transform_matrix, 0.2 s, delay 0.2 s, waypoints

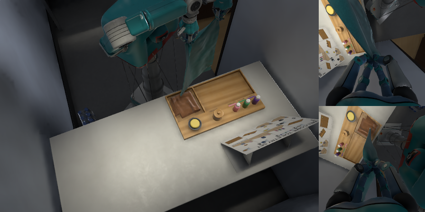R 350 -81 521, 1 1 -100, -70 71 0, 2, tips 0 -4 124, 6 0 122, 0 11 125, -8 0 124. L 398 117 520, 0 0 -100, -100 -1 0, 0, tips 0 9 124, 7 0 124, 0 -4 127, -7 0 124. Base. Camera 722 -725 1355, -30 32 -90, 81 59 -6
right matrix: -0.710 -0.704 0.010 0.350 -0.704 0.710 0.014 -0.081 -0.017 0.002 -1.000 0.521; gripper: 0.002; thumb: 0.000 -0.004 0.124; index: 0.006 0.000 0.122; middle: 0.000 0.011 0.125; ring: -0.008 0.000 0.124
left matrix: 0.009 -1.000 -0.004 0.398 -1.000 -0.009 -0.001 0.117 0.001 0.004 -1.000 0.520; gripper: 0.000; thumb: 0.000 0.009 0.124; index: 0.007 0.000 0.124; middle: 0.000 -0.004 0.127; ring: -0.007 0.000 0.124
base: 0.000 0.000 0.000

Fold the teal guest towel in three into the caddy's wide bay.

right matrix: -0.709 -0.705 0.012 0.350 -0.705 0.709 0.013 -0.081 -0.018 0.001 -1.000 0.521; gripper: 0.000; thumb: 0.000 0.016 0.111; index: -0.018 0.000 0.105; middle: 0.000 -0.018 0.105; ring: 0.017 0.000 0.105
left matrix: 0.011 -1.000 -0.004 0.398 -1.000 -0.011 -0.002 0.117 0.002 0.004 -1.000 0.520; thumb: 0.000 -0.009 0.112; index: -0.018 0.000 0.107; middle: 0.000 0.027 0.107; ring: 0.019 0.000 0.105
base: 0.085 -0.002 0.137
